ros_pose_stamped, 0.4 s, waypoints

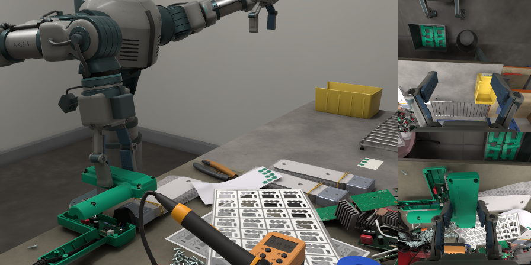R 557 -528 81, 18 -3 -98, -6 100 -4, 47. L 415 220 241, 1 0 -100, 0 100 0, 96. Base. Camera 1074 -1011 375, -56 77 -31, 81 59 0
right_pose: {position: {x: 0.5571, y: -0.5280, z: 0.0809}, orientation: {x: -0.030, y: 0.996, z: -0.017, w: 0.088}}
right_gripper: {position: 0.0468}
left_pose: {position: {x: 0.4153, y: 0.2203, z: 0.2412}, orientation: {x: 0.000, y: 1.000, z: 0.001, w: 0.003}}
left_gripper: {position: 0.0960}
base: {forward: 0.0000, left: 0.0000, turn_left: 0.000}

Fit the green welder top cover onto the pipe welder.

right_pose: {position: {x: 0.5629, y: -0.5768, z: 0.0792}, orientation: {x: -0.029, y: 0.996, z: -0.017, w: 0.087}}
right_gripper: {position: 0.0373}
left_pose: {position: {x: 0.4154, y: 0.2201, z: 0.2412}, orientation: {x: 0.000, y: 1.000, z: 0.001, w: 0.000}}
base: {forward: 0.0000, left: 0.0001, turn_left: 0.000}
